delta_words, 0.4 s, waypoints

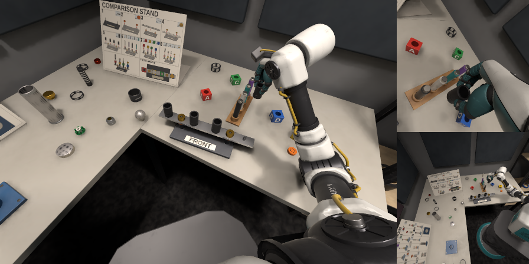R 230 374 464, 1 100 0, -4 0 100, 23, tips 14 27 124, 23 65 126, 4 64 125, -10 43 56, -22 42 51. Base. Head -18 48. Camera 542, 3 81 58, 100 -3 0

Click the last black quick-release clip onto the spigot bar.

R up 3 near 5 tipaway 0 close 14t504536485i497480493m501482492r501499500l500500500 B424507542 E503500
